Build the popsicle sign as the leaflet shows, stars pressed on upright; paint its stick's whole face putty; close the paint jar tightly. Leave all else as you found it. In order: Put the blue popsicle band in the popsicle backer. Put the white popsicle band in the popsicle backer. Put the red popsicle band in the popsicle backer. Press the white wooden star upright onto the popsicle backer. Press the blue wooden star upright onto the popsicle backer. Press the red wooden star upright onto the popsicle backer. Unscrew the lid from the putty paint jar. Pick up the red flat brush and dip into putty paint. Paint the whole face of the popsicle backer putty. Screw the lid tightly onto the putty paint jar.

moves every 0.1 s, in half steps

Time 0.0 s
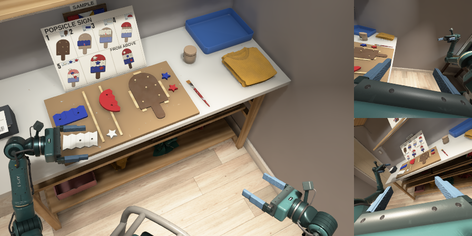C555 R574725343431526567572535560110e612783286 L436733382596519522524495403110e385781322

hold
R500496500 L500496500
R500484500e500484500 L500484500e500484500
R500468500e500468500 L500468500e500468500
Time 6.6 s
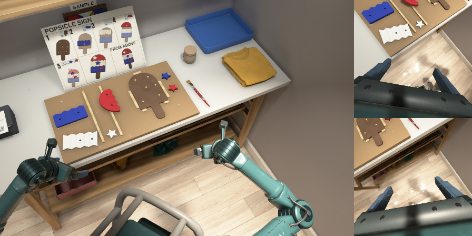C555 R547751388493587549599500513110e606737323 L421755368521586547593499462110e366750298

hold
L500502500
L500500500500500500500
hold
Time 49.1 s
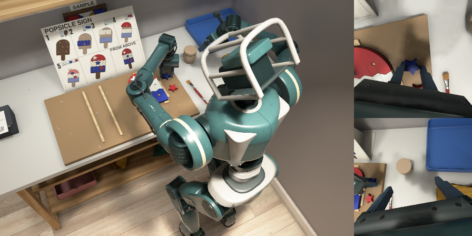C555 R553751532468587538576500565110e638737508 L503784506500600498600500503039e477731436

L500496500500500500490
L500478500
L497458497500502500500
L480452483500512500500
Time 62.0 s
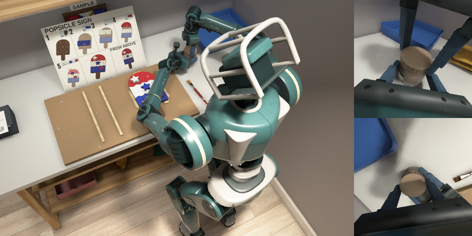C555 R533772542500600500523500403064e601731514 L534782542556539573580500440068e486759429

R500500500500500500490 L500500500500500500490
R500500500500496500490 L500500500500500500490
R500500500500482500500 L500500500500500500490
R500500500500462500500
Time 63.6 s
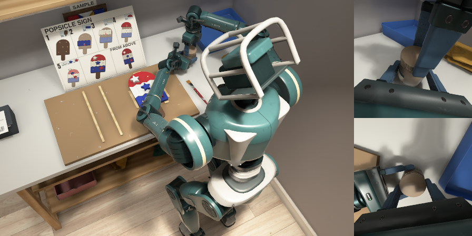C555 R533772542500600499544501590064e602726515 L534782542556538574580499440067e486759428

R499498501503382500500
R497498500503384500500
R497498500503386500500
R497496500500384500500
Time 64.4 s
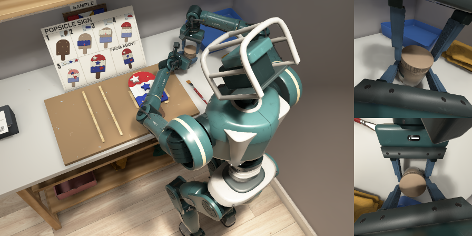C555 R533771542500600500405500530064e603723515 L534782542556539574580501440067e486759428

R496496499500382500500
R497496497500388500500
R499496499499404501500
R499496499499426501500
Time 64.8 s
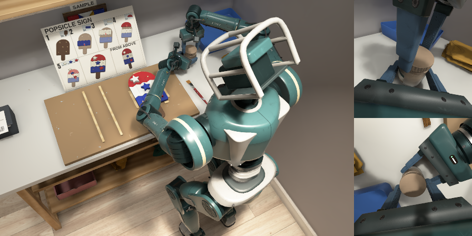C555 R533771542500600500410500456064e603722516 L534782542556539573580500439067e486759429

R500498500500460500500
R500500500500486500500
hold
hold
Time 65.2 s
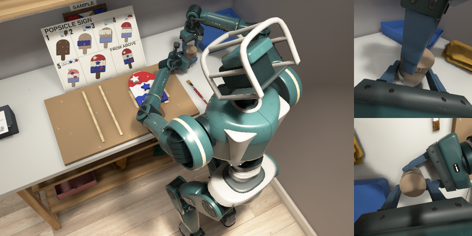C555 R533771542500600500416500445064e603722516 L534782542556539573580500440067e486759429

R503482497500506500500
R510464493500514500500
R527470479500542500500
R545490466500572500500 L499500501500500500526
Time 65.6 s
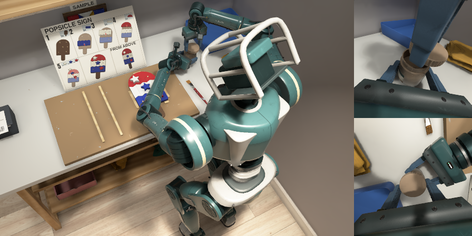C555 R537765539500600500406500465064e606720516 L534782542556539573580500439067e486759429

R558502459500592500500
R561504456499598501500 L500500500
R561510456497600500500
R554520461497600500500 L499498496
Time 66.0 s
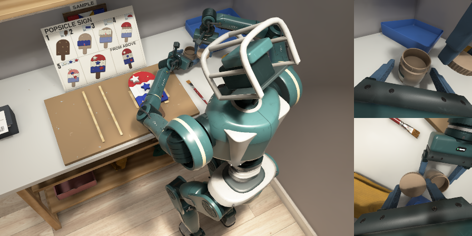C555 R550767530500600500407500536064e621722515 L534782542556539573580500439093e486759429

R540546472497600500500 L486488483
R524570482500594500500 L470478465
R511578489500578500500 L459470448499498501500
R504574496500562500500 L452466438496494501500
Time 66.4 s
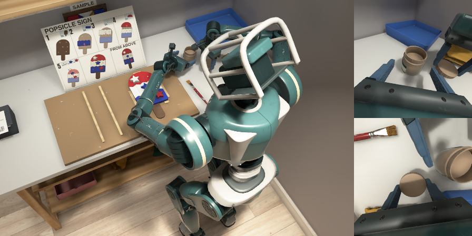C555 R554779526500600500442500581064e628728513 L528778535555540574580500440093e477759423

R500554500500538500500 L444470429492488503500
R500534500500514500516 L437476422486484503500e434496433
R500516500 L430478415483480503500
R500504500500500500500 L427478409480476503500
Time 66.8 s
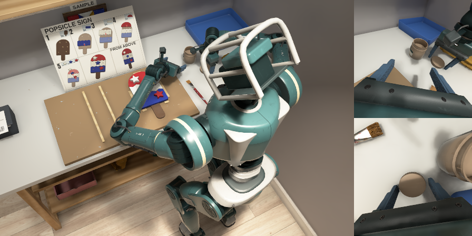C555 R554788526500600500456500590080e628732513 L513771516543549576588496452093e462757408

L425478408479474504500
R500494500 L424480409479474504500
R500476500 L423480408479474504500
R499456496501504501500 L423480405477474506500
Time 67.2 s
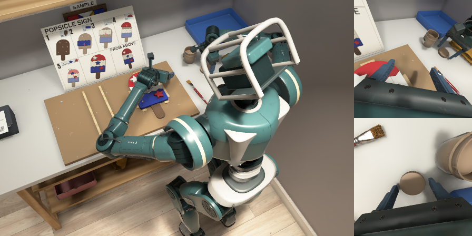C555 R554784526500600500457500590080e628731513 L497767496527562574596493471093e452753392

R493456479501520507500 L423478405477474506500
R489468460503538511500 L423478405477474506500
R485484448503548514500 L424478404479474504500e472450424
R482492442503554517460e511500497 L423478402479474504500e478446421
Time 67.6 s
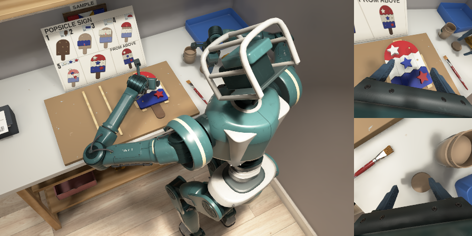C555 R552779518491600504484495599079e631730512 L480762475510573567599494491093e445744375

R480496441503556517460 L424478404479474504500e486448424
R480496441503556517460 L424478404477474506500e492448424
R480498438503560517465 L425478405477474506500
R480496435504562518500 L430480409479476504500
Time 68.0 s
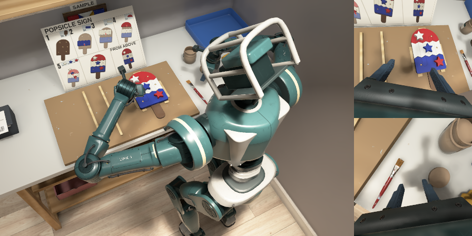C555 R547778505482597513528492596043e631731512 L464757455495583555599498511093e443733358

R479496436503564520500 L442484428483480503500
R476496439504566521500 L459488450489486503500
R476496439503566520500 L480494474
R480496441503562517500 L496498493497498500500
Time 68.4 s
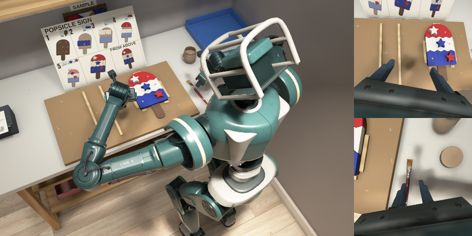C555 R542777491477594526570497572031e622736513 L457755446490587549598500520093e444727349

R489496446504552516500 L500500500
R499498456503540511500e446510500 L499500501
R502498476501522507500e472496503
R500500494500508503500
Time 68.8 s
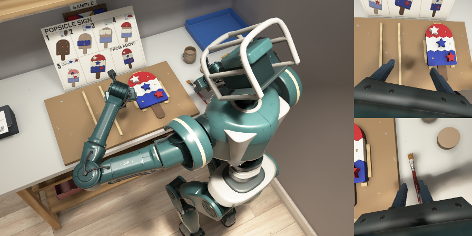C555 R542776484477591534585501553031e610739513 L457755446490587549598500520093e444727349

hold
hold
R499516507
R497532514500500497500
